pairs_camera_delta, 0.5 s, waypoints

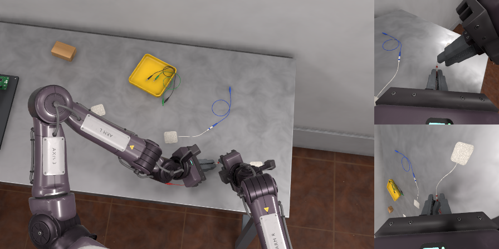R 111 119 1675, -28 -15 95, 35 90 25, 16. L 71 122 1693, 69 0 73, 39 85 -36, 3. Camera 1634, 4 -39 -92

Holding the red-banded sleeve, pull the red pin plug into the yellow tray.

R: position x=-8 y=-3 z=+27 rotation rx=+0.0 ry=-0.6 rz=-0.1 | L: position x=+0 y=+0 z=+0 grip=-3
